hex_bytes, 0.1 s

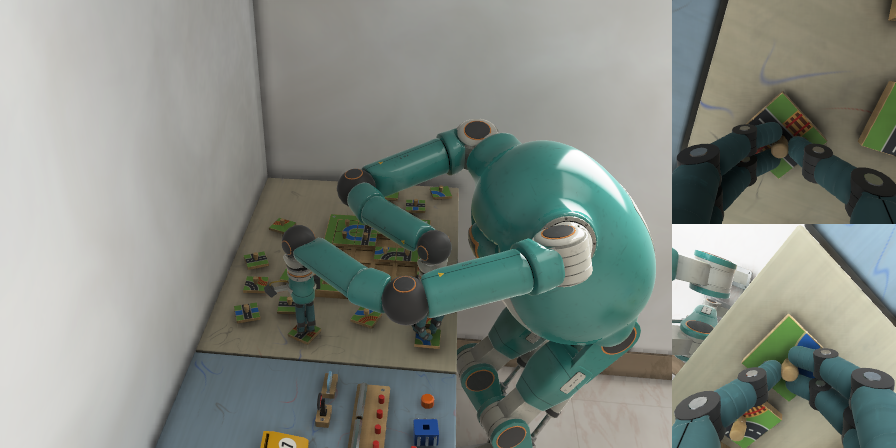R 187 1169 1284, 0 100 1, -79 1 -61, 2, tips 0 -10 146, 12 11 147, -12 8 147. L -100 1174 1316, 0 100 0, -21 0 98, 4, tips 0 11 145, 12 -10 147, -12 -10 147. Base. Camera 1199, -1 56 83, 100 2 0

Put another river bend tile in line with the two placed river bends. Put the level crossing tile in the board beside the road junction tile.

7A67EF77A8008007ABFFE800800800800800800800800800800800800800800800FD5800800800800800800800800800800800800
